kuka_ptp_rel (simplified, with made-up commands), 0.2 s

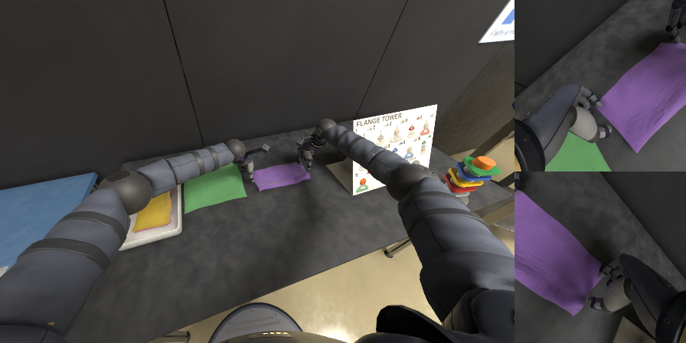R joints 69 36 -71 54 71 -64 0, 675 -314 23, -26 -10 -96, 92 26 -28, 28, tips 15 17 125, 14 77 126, 6 43 74, -10 40 66, -22 39 59. L joints 75 5 -93 58 63 -54 60, 646 -61 19, -19 -19 -96, -98 11 17, 26, tips 15 -17 124, 15 -73 125, 6 -43 74, -10 -40 66, -21 -39 59. Torso joints 689. Base. Head -8 46. Camera 128 -11 582, 69 -10 -72, -14 -99 0

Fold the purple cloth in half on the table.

R: PTP_REL {A1 0.00, A2 0.01, A3 -0.01, A4 0.06, A5 -0.02, A6 -0.01, A7 0.05}
R: GRIP(27.4)
R: SET_index({index_x 0.7, index_y -1.1, index_z -0.1})
L: PTP_REL {A1 -0.14, A2 -1.00, A3 0.36, A4 -2.27, A5 0.65, A6 0.35, A7 -1.55}
L: GRIP(29.8)
L: SET_index({index_x 0.5, index_y -1.5, index_z 0.4})
